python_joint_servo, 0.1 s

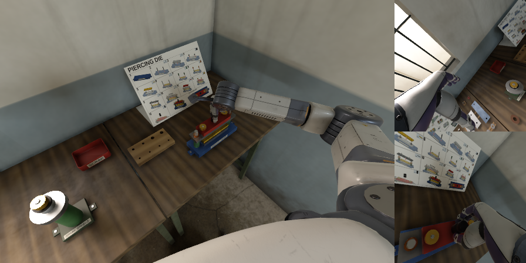R joints 54 53 -65 108 33 -80 75, 574 -271 996, 0 1 -100, 93 -37 0, 20, tips 14 29 124, 23 64 125, 6 63 125, -10 42 56, -22 41 51. L joints 0 86 57 103 92 -110 10, 358 515 1380, 0 0 -100, -100 0 0, 96, tips 15 12 123, 21 -106 124, 4 -106 125, -13 -107 122, -28 -104 102. Torso joints 812. Base. Head -20 51. Camera 122 -27 1518, 60 -22 -77, -35 -94 0
right.servo_j([0.941, 0.917, -1.138, 1.888, 0.581, -1.404, 1.303])
right.gripper.move(0.020)
right.move_thumb(0.014, 0.029, 0.124)
right.move_index(0.023, 0.064, 0.125)
right.move_middle(0.006, 0.063, 0.125)
right.move_ring(-0.010, 0.042, 0.056)
right.move_little(-0.022, 0.041, 0.051)
left.servo_j([-0.008, 1.506, 1.002, 1.798, 1.599, -1.921, 0.183])
left.gripper.move(0.096)
left.move_thumb(0.015, 0.012, 0.123)
left.move_index(0.021, -0.106, 0.124)
left.move_middle(0.004, -0.106, 0.125)
left.move_ring(-0.013, -0.107, 0.122)
left.move_little(-0.028, -0.104, 0.102)
torso.move(0.812)
base.move(0.000, 0.000, 0.000)
head.move(-0.354, 0.883)

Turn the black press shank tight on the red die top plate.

right.servo_j([0.953, 0.806, -1.127, 1.840, 0.518, -1.670, 1.569])
right.gripper.move(0.005)
right.move_thumb(0.017, 0.041, 0.121)
right.move_index(0.022, 0.056, 0.123)
right.move_middle(0.006, 0.057, 0.123)
right.move_ring(-0.011, 0.042, 0.056)
right.move_little(-0.021, 0.041, 0.051)
left.servo_j([-0.008, 1.507, 1.003, 1.795, 1.599, -1.921, 0.181])
